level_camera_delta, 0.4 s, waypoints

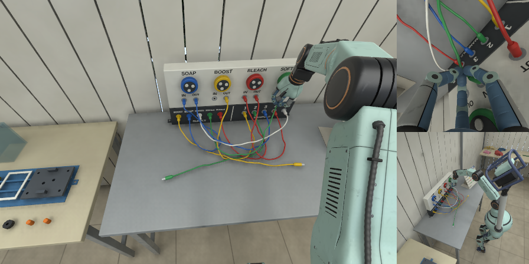R 360 514 628, -2 96 29, -26 -29 92, 1, tips 0 -8 147, 9 4 148, -7 2 146. Base. Head -6 49. Camera 676, 0 75 66, 100 0 0

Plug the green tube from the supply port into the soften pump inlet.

R498499507500500500508t500518490i477488484m520491486 B500500500
